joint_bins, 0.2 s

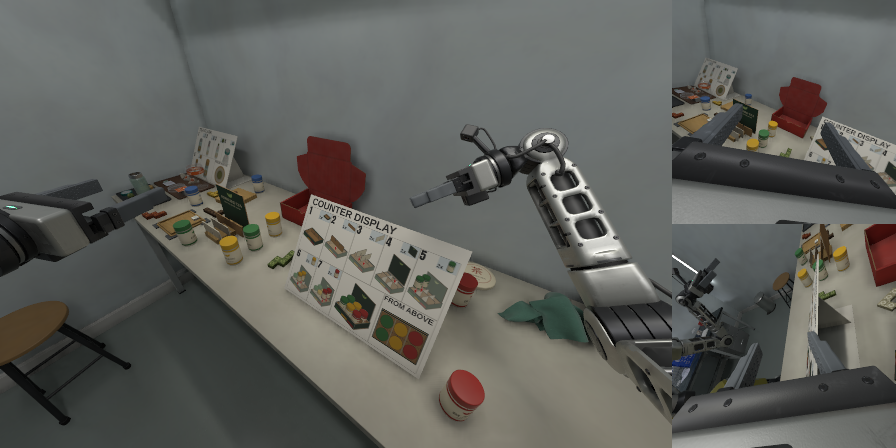R joints 47 41 -10 86 -77 95 -20, 502 -224 1144, 16 87 -47, 81 -39 -43, 64. L joints 17 22 21 136 -132 71 -7, 477 273 1206, 95 -31 -7, -32 -95 -3, 110. Torso joints 467. Base. Camera 128 -11 1359, 82 -11 -56, -13 -99 0

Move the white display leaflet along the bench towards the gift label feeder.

154 117 103 98 106 133 137 149 128 128 128 128 128 128 128 255 128 128 128 128
